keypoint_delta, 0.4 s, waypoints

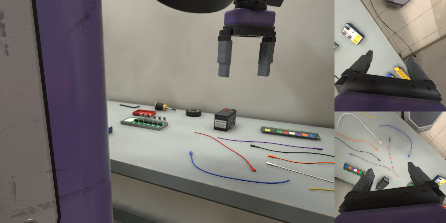R 171 35 513, 0 100 0, -95 0 -33, 94. L -377 78 607, 0 100 0, -95 0 -33, 94. Camera 236, 0 25 97, 100 -1 0

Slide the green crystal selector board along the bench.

R490507510474501505511498508 L511506498548504518471496497
